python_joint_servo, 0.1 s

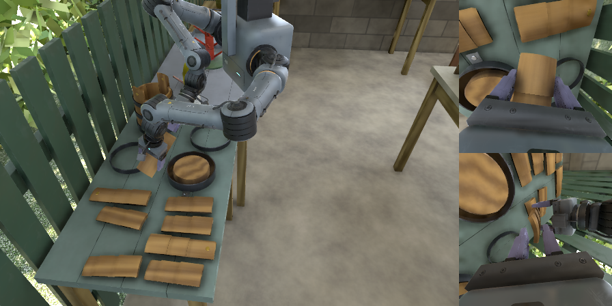R joints 121 -8 -112 120 -57 -34 -103, 407 143 230, 64 40 -66, 37 60 71, 30. L joints 94 49 -100 104 -64 2 4, 518 195 141, 15 -27 -95, 60 -74 31, 73. Torso joints 488. Base. Camera 596 1142 970, -30 -69 -66, -92 40 -1
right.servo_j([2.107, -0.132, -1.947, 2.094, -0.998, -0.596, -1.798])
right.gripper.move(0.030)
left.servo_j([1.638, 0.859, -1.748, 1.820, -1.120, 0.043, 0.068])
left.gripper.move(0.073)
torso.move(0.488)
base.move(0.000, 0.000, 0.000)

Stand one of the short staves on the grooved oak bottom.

right.servo_j([2.080, -0.136, -1.974, 2.053, -0.962, -0.607, -1.845])
left.servo_j([1.638, 0.859, -1.748, 1.819, -1.120, 0.044, 0.066])
left.gripper.move(0.065)
